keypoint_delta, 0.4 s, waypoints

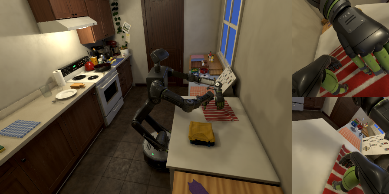R 498 935 1335, -1 100 1, 15 -1 99, 57, tips 15 11 124, 21 83 125, 4 84 125, -12 84 122, -28 86 109. L 621 936 1316, -1 100 0, 14 0 99, 57, tips 15 -11 124, 21 -83 125, 4 -83 126, -12 -84 121, -27 -85 109. Base. Camera 1795, -6 49 87, 99 11 0

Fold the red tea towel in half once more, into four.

R502523501499500505497499496t500500500i500500500m500500500r500499500l500499500 L500522499500500505499500496t500500499i500500500m500500500r500500500l500499500 B500500500
